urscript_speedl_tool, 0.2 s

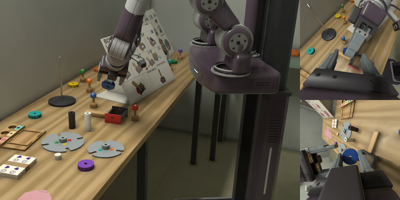R -145 500 1455, -35 60 -72, -20 70 68, 49. L -135 472 1422, -21 69 69, 97 21 8, 69. Base. Camera 643, 1 36 93, 100 -2 0

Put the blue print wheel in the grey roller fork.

speedl(in_tool([0.000, 0.000, 0.000, 0.00, 0.00, 0.00]), a=5) # right
rq_move(133) # right
speedl(in_tool([0.008, -0.002, 0.096, 0.01, 0.05, 0.01]), a=5) # left
rq_move(67) # left
set_base([0.000, 0.000, 0.00])
